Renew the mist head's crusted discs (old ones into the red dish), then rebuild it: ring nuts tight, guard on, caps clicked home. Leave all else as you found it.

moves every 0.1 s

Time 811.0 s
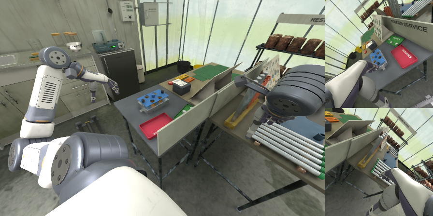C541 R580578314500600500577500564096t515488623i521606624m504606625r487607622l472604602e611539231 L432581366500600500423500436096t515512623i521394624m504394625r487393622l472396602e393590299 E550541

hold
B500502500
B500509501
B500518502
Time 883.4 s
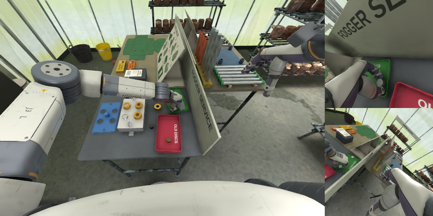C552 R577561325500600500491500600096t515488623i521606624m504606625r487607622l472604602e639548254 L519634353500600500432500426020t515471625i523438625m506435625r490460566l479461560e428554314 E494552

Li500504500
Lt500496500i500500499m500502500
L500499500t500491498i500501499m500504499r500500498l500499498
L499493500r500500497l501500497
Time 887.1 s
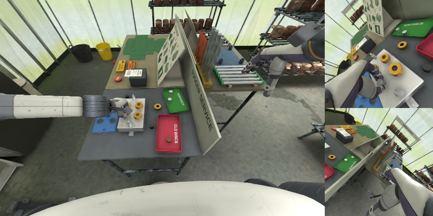C552 R577561325500600500491500600096t515488623i521606624m504606625r487607622l472604602e639548254 L452623335499600500485500401015t516469624i524441625m506437625r490458556l478458551e375545282 E494552

hold
hold
hold
Lt500492498i499502499m500504498
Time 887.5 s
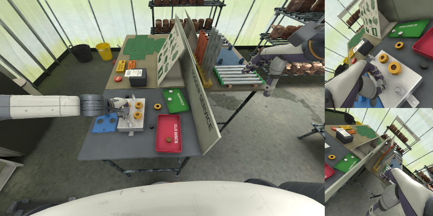C552 R577561325500600500491500600096t515488623i521606624m504606625r487607622l472604602e639548254 L452623335500600500477500403016t516470624i524441625m506437625r490458556l478458551e374544281 E494552

L501502500t500499500i500499500m500499500
Lt500502500i500498500m500498500
L500500501t500504500i500496500m500496500
L500498501t500510500i500487500m500489500r500501502l500501501
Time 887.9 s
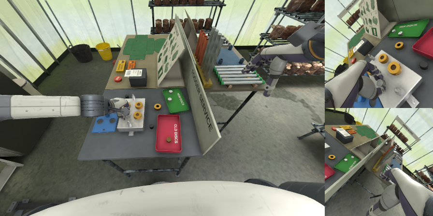C552 R577561325500600500491500600096t515488623i521606624m504606625r487607622l472604602e638548254 L452623335500600500478500403023t515473624i524438625m506434625r490458556l478458551e374545281 E494552

L500496501t500519499i500481500m500484500r501503503l501503503
L503490501500499500500t500513500i500484501r500501506l500502504
L509485505500496500500r500500504l501501506
L525483513500489500500t500501500r500500503l501501505e525490529
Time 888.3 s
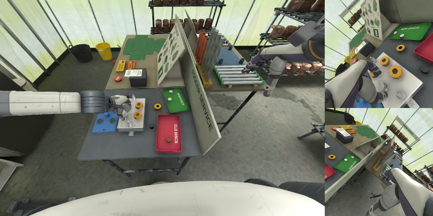C552 R577561325500600500491500600096t515488623i521606624m504606625r487607622l472604602e639548254 L453620336500600500480500402053t515488624i524420626m506419625r490460561l478460555e375543282 E494552

L539485522500481501500i500499500r500500502e544491547
L549491528500474501500r500500502l500500502e559496556
L551498529500471500500r500500502e569502553
L552504529500469500500r500500502l500500501
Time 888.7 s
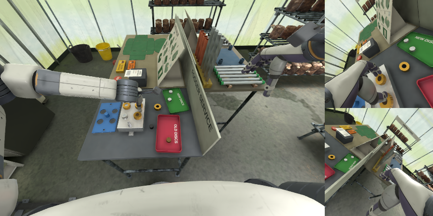C552 R577561325500600500491500600096t515488623i521606624m504606625r487607622l472604602e638548254 L473616347500600500518500402054t515488624i524419626m506419625r490460564l478461559e397541301 E494552

L550510527500469500500r500500502
L547519525500469500500
L541527522500471500500e568526521
L527529515501478500500
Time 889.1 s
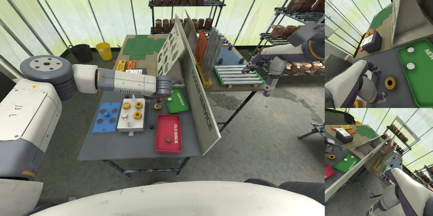C552 R577561325500600500491500600096t515488623i521606624m504606625r487607622l472604602e638548254 L490623356500600499553499415054t515488624i524419626m506419625r490460566l479461559e426550314 E494552

L513523507501486500500
L502513502501493500500
hold
hold
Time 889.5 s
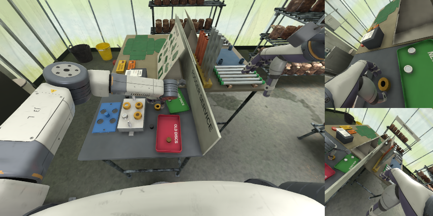C552 R577561325500600500491500600096t515488623i521606624m504606625r487607622l472604602e639548254 L493630358500600500564500423054t515488624i524419626m506419625r490460566l479461559e434555315 E494552

hold
L501505500t500495500i500505500m500505500
L501510500
L501512500t500495500i500505500m500505500
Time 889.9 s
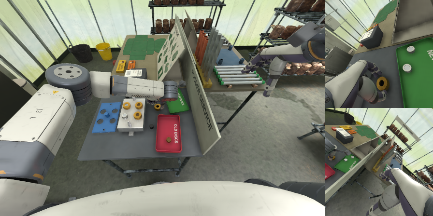C552 R577561325500600500491500600096t515488623i521606624m504606625r487607622l472604602e639548254 L493632358500600500564500423045t515484624i524424626m506423625r490460566l479461559e434556315 E494552

L501510500t500496500i500505500m500505500
L500507500t500496500i500506500m500505500
Li500506500m500505500
Lt500497500i500506500m500499500
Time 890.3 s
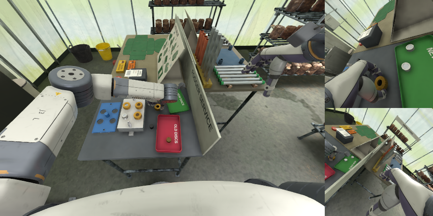C552 R577561325500600500491500600096t515488623i521606624m504606625r487607622l472604602e639548254 L493634358500600500564500423038t515481624i524429626m506428625r490460566l479461559e435558315 E494552

L500500500i500502500m500501500
Lt500488498i499505498m500505498r500500498l500499498
Lt501484497i499507498m500507498r500500497l501500497
L500501500t501487498i499506499m500505499l501499497
L500499500t501486497i499507498m500506498r500500497l501499497
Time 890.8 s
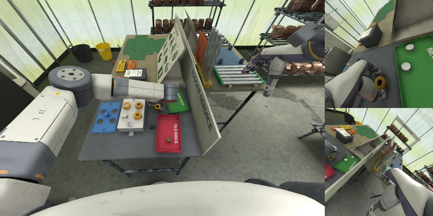C552 R577561325500600500491500600096t515488623i521606624m504606625r487607622l472604602e639548254 L493634358500600500564500423035t515479624i524430626m506428625r490460563l479460557e435558315 E494552

L500493500500499500500r500500497
L498485499500497500500t501484497i499510498m500509498l500500498
L491472495500491500500r500500497l500500498e493483500
L482463490500485500500t502483496l500500498e488478500
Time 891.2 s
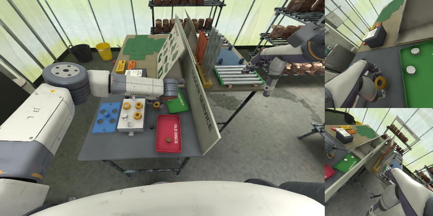C552 R577561325500600500491500600096t515488623i521606624m504606625r487607622l472604602e638548254 L492629357500600500568500427035t515479624i524431625m506429625r490460560l479460554e433555315 E494552

L471461484500479500500t502480496i499510498m500509498r500499497l500499498e482481498
L462467479499474500500t502478495i498511497m499510497l500499498e474487495
L456475477499472500500e473482494
L453483475500472500500r500499499l500499499e473474492
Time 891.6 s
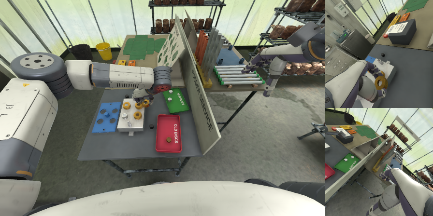C552 R577561325500600500491500600096t515488623i521606624m504606625r487607622l472604602e639548254 L476614348501600500590500457034t515479624i524431626m506429625r490459557l478459552e424548313 E494552

L452489474500471501500e474467490
L451495473499472501500e476466488
L453504474499474500500r499499499e475475487
L458511477499478500500e474491488
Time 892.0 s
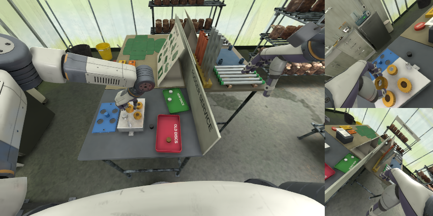C552 R577561325500600500491500600096t515488623i521606624m504606625r487607622l472604602e638548254 L457614338500600501600500493034t515479624i523431626m505429625r490458556l478458551e413536309 E494552

L471516485499485500500
L485516492499492500500
L495510497
L499503499500499501500
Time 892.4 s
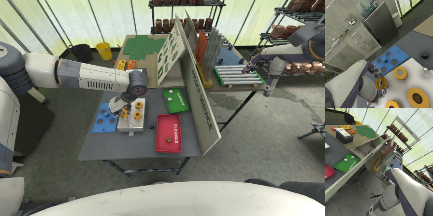C552 R577561325500600500491500600096t515488623i521606624m504606625r487607622l472604602e639548254 L451619335500600500600500504034t515479624i523431626m505429625r490458556l478458551e408538307 E494552

L500500500
hold
hold
hold
L500501501
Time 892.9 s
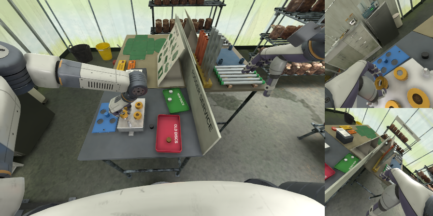C552 R577561325500600500491500600096t515488623i521606624m504606625r487607622l472604602e639548254 L451619335500600500600500504034t515479624i523431626m505429625r490458556l478458551e408538307 E494552

L500503501
L500505500
L500506500
L500506500
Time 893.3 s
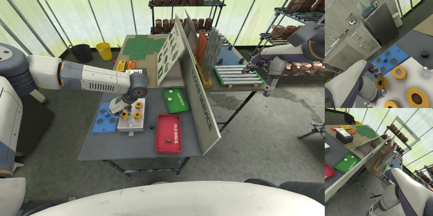C552 R577561325500600500491500600096t515488623i521606624m504606625r487607622l472604602e639548254 L451621335500600500600500504034t515479624i523431626m505429625r490458556l478458551e408539307 E494552

L499505500
L500504500
L500503500
hold
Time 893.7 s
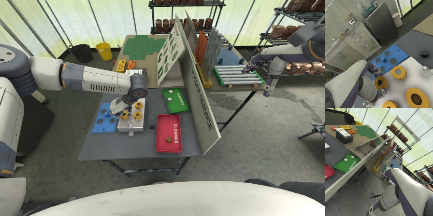C552 R577561325500600500491500600096t515488623i521606624m504606625r487607622l472604602e639548254 L450622335500600500600500504034t516479624i523431625m505429625r490458556l478458551e408540308 E494552

hold
Lt500479494r500499500
hold
L500502499499504500500
L500502499499512500500
L501502499500525499500
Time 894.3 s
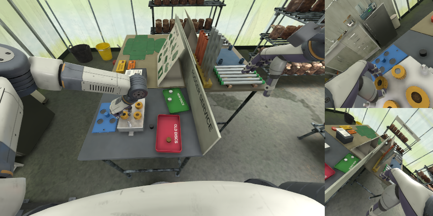C552 R577561325500600500491500600096t515488623i521606624m504606625r487607622l472604602e638548254 L450622335499600500600501497034t515479624i523431625m505429625r490457556l478458551e408539307 E494552

L502502499500540499500e488487492
L502502499500552500500
L502502499500557500500e474483482
L502502498500559500500e463491475
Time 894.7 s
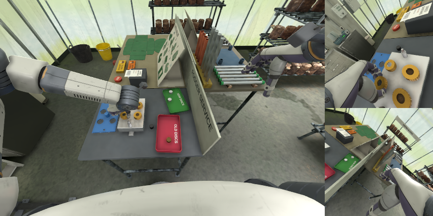C552 R577561325500600500491500600096t515488623i521606624m504606625r487607622l472604602e639548254 L451622335500600500584500446034t515479624i523431625m505429625r490457556l478458551e401534303 E494552

L501502498499560500500e452503467
L501501498500547500500
L500501499500525500500e476508482
L500501499500509500500
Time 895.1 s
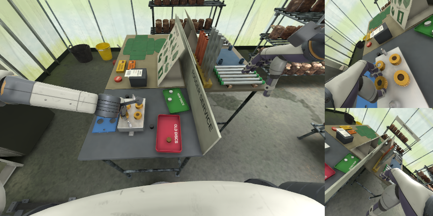C552 R577561325500600500491500600096t515488623i521606624m504606625r487607622l472604602e639548254 L451622335499600500528500404034t515478624i523430625m505429625r490457556l478458551e387535293 E494552

hold
hold
L500502499500499499500t500484497i499509498m501508498
L500502500500497499500t500495499i500503499m500503499
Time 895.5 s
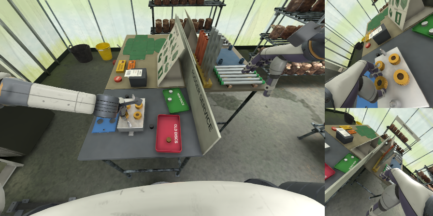C552 R577561325500600500491500600096t515488623i521606624m504606625r487607622l472604602e639548254 L451622335500600500526500404034t515478624i523430625m505429625r490457556l478458551e386536292 E494552

L500501500500492500500t500501500i500499500m500499500
L500500499499486500500t500503500i500497500m499497500
L500500500499473500500t501505500i499495500m500495500e519503517
L500500500500460500500t501505500i499493500m500495500r500501502l501502502
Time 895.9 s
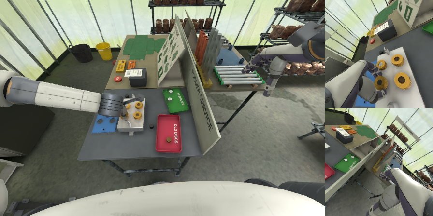C552 R577561325500600500491500600096t515488623i521606624m504606625r487607622l472604602e639548254 L451622335500600500546499411041t515482624i524427626m505425625r490457556l478458551e390537296 E494552

L501500500500453500500t500502500m501497500r500502506l500501503e531509525
L499500499500455500500i500498500r500501504l501502505
L488501495500470501500i501500500l500501503
L476502492r500500502
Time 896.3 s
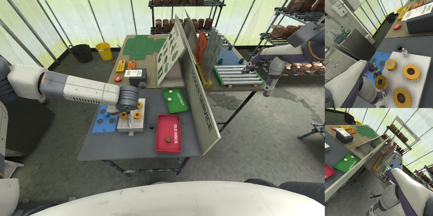C552 R577561325500600500491500600096t515488623i521606624m504606625r487607622l472604602e638548254 L449622334500600500587500450047t515484624i523422625m506422625r490459561l479460556e398541302 E494552

L471502499l500500502
L474501510500500500500r500500502e484496488
L484500521t501494500r500500502e494496495
L495500527t505492501r500500502l500500502e503498502
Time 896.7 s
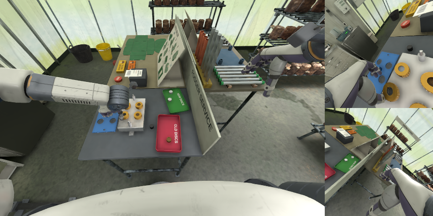C552 R577561325500600500491500600096t515488623i521606624m504606625r487607622l472604602e639548255 L440623336500600499588500452051t507488623i524422625m506422625r490459563l478460557e392541299 E494552

L509500526t510492501r500500502e512501509
L520500520t516495502e518502513
L527501508t517505502r500501501l501500501e520503514
L527502494t511512502r500501501e519501512
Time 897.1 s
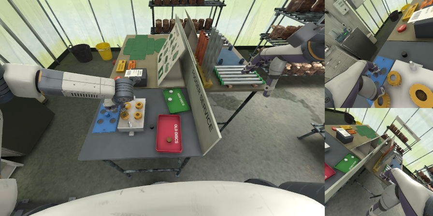C552 R577561325500600500491500600096t515488623i521606624m504606625r487607622l472604602e639548254 L445623343500600500588500452034t519471623i524422625m506422625r490459565l478460559e398541302 E494552

L518502482t504514501e509501506
L506501476t499512501
L492500478t496508500
L483501485
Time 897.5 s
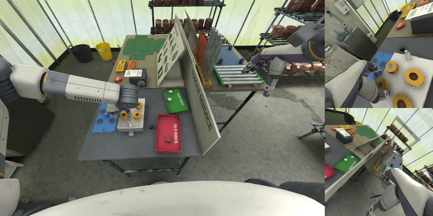C552 R577561325500600500491500600096t515488623i521606624m504606625r487607622l472604602e638548254 L448623335500600500588500452051t524488625i524422625m506422625r490460566l479460560e398541303 E494552

L478500497t494500500
L477500508t493494500
L483500518t494488500
L492500525t499483500e502497501
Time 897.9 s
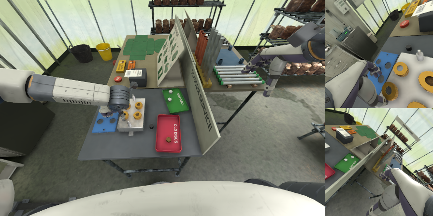C552 R577561325500600500491500600096t515488623i521606624m504606625r487607622l472604602e638548255 L440624336500600499587500451061t507498623i524422625m506422625r490460566l479460560e392541299 E494552

L506500527t507481500e513498509
L518500523t516482501e518501513
L527501512t520490502e522502515
L528502497t518505503
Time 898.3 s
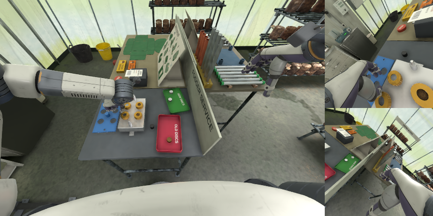C552 R577561325500600500491500600096t515488623i521606624m504606625r487607622l472604602e639548254 L444623343500600500587500451030t507468621i524422625m506422625r490460566l479460560e398541302 E494552

L519502482t512514504
L508502475t505518503
L493502477t499517502
L482502483t493512501
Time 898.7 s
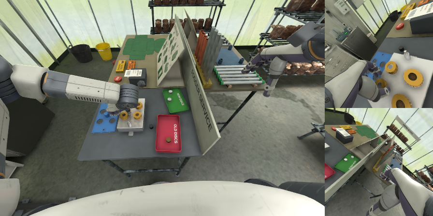C552 R577561325500600500491500600096t515488623i521606624m504606625r487607622l472604602e638548254 L448623336500600500588500452047t529484624i524422625m506422625r490460566l479460560e398541303 E494552

L476501495t491505501
L476501507t490497500
L482501518t493489500e492496494
L491500525t496481500e504496502
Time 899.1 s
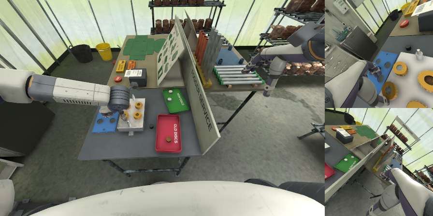C552 R577561325500600500491500600096t515488623i521606624m504606625r487607622l472604602e638548255 L441624336500600499587499451063t509500624i524422625m506422625r490460566l479460560e392541299 E494552

L505500528t505479500
L517499525t515479501
L529500515t521485502
L535500501t520501503
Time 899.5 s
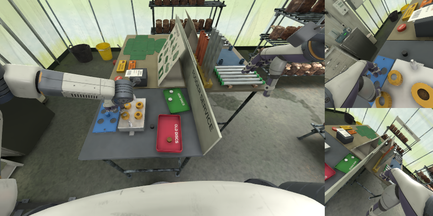C552 R577561325500600500491500600096t515488623i521606624m504606625r487607622l472604602e639548254 L445623343500600500587500451029t510466621i524422625m506422625r490460566l479460560e398541302 E494552

L526501482t514511503
L512500471t508515503e503500502
L502500477t504513502e498498499
Lt497509501
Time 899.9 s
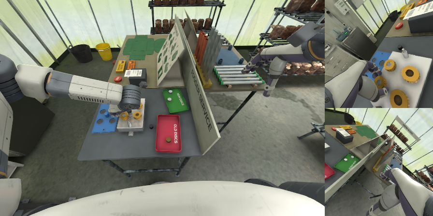C552 R577561325500600500491500600096t515488623i521606624m504606625r487607622l472604602e638548254 L451624336500600500588500452041t524478624i524422625m506422625r490460566l479460560e400542304 E494552

Lt492504500
Lt492501500
hold
hold
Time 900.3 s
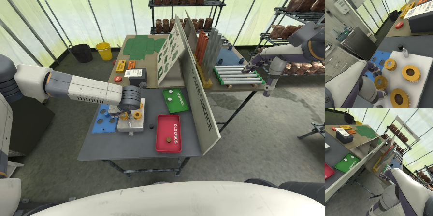C552 R577561325500600500491500600096t515488623i521606624m504606625r487607622l472604602e638548254 L451624335500600500588500452047t516484625i524422625m506422625r490460566l479460560e401542304 E494552

L500500500500501500500t499495500i500505500m500505500
L500500501500502500500
L501500500500503500500t499495500i500505500m500505500
L500500500500503500500t500495500i500505500m501500500
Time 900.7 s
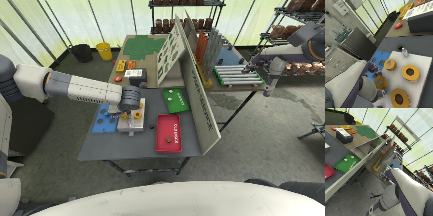C552 R577561325500600500491500600096t515488623i521606624m504606625r487607622l472604602e639548254 L451624335500600500587500450039t515480625i524427625m506426625r490460566l479460560e401541304 E494552

Lt500495500i500503500
L500500500500505500500t500499500i500502500m500501500
L501500500500521500500t501487497i499507498m499508498r500500499l500500499
L500500500500539500500t502474492i498514497m499515496r500500497l500500497e476488483
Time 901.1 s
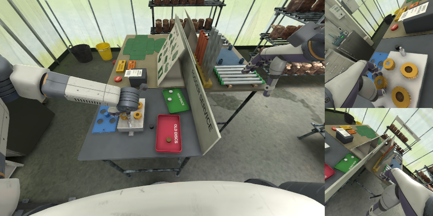C552 R577561325500600500491500600096t515488623i521606624m504606625r487607622l472604602e638548254 L451624335500600500579500439036t515478625i524428626m506426626r490460566l479460560e398541302 E494552

L500500499500549500500t503465487i498518495m499518494
L500499499500548500500m500517494r500500497e468488473
L500499500500531500500t502465487i498519495m500518494r500500497l501499498
Ll501499498
